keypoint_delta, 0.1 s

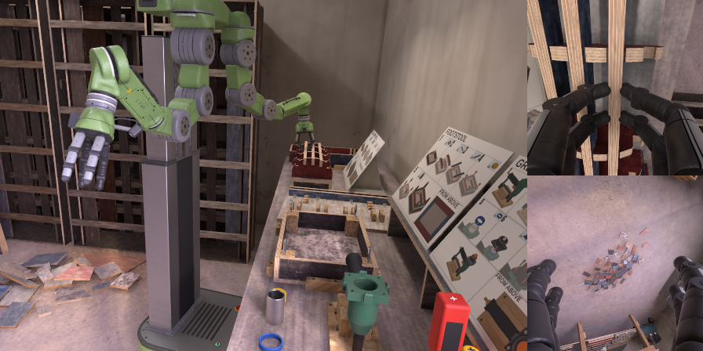R -357 233 733, -10 91 -41, 25 -38 -89, 126, tips 18 -74 147, 18 74 147, -18 74 147, -18 -74 147. L 244 401 1977, 12 99 -1, -98 13 12, 7, tips 19 11 145, 18 -12 146, -18 -12 145, -18 11 145. Base. Camera 571, 1 27 96, 100 -4 0

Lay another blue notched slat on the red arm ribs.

R500500500t500500500i500500500m500500500r500500500 L500504501507500499494502500t500469479i500545465m500543467r500456467 B500500500
